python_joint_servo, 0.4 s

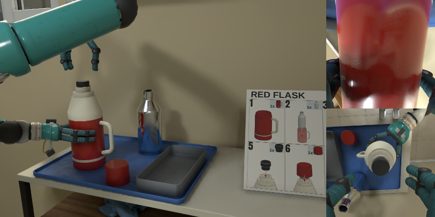R joints 110 62 -67 95 111 -103 -29, 451 -162 346, -1 1 -100, 0 100 1, 85, tips 0 -52 146, 12 51 146, -12 50 146. L joints 60 24 -78 108 -29 -51 -6, 452 -162 125, 72 -68 -14, 69 73 1, 104, tips 0 61 146, 12 -60 147, -12 -60 147. Torso joints 474. Base. Camera -357 -781 431, 90 38 -23, 38 -92 -3
right.servo_j([1.915, 1.075, -1.176, 1.662, 1.931, -1.802, -0.500])
right.gripper.move(0.085)
right.move_thumb(0.000, -0.052, 0.146)
right.move_index(0.012, 0.051, 0.146)
right.move_middle(-0.012, 0.050, 0.146)
left.servo_j([1.048, 0.419, -1.368, 1.884, -0.511, -0.897, -0.101])
left.gripper.move(0.104)
left.move_thumb(0.000, 0.061, 0.146)
left.move_index(0.012, -0.060, 0.147)
left.move_middle(-0.012, -0.060, 0.147)
torso.move(0.474)
base.move(0.000, 0.000, 0.000)

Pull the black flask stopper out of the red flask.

right.servo_j([1.889, 1.079, -1.180, 1.683, 1.913, -1.778, -0.497])
right.gripper.move(0.074)
right.move_thumb(0.000, -0.047, 0.145)
right.move_index(0.012, 0.045, 0.146)
right.move_middle(-0.012, 0.045, 0.146)
left.servo_j([1.043, 0.417, -1.374, 1.876, -0.513, -0.896, -0.100])
left.gripper.move(0.089)
left.move_thumb(0.000, 0.017, 0.142)
left.move_index(0.012, -0.024, 0.146)
left.move_middle(-0.012, -0.024, 0.146)
